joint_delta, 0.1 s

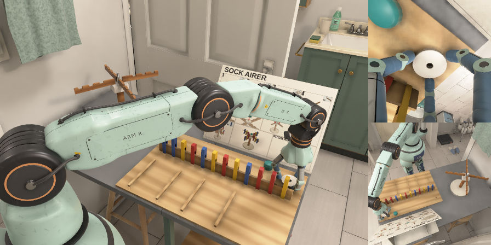R joints 59 76 36 4 66 48, 353 -603 844, 0 0 -100, -32 -95 0, 55, tips 0 -34 147, 32 18 147, -31 18 147. Torso joints 315. Base. Camera -402 -337 1540, 83 10 -55, 12 -99 0

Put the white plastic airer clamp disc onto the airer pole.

R500501499500501500482t500506500i496498500m505497500 B500500500
